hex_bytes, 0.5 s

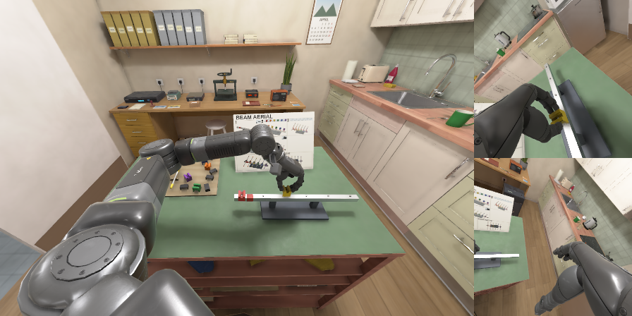R 373 35 176, 0 100 0, 62 0 79, 96, tips 15 -12 123, 21 106 124, 4 106 125, -13 107 122, -28 104 102. L 173 430 383, 0 100 0, -100 0 -5, 22, tips 15 -27 124, 23 -63 126, 7 -64 125, -10 -42 56, -22 -42 51. Base. Head 38 36. Camera 555, -1 61 79, 100 2 0

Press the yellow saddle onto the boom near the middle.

8057FE7FF8008008000008008008008008008008008008008008008008008008007FE80081E7FD7FD80DEDC800800800800800800800800800800800800800800800800800800800800
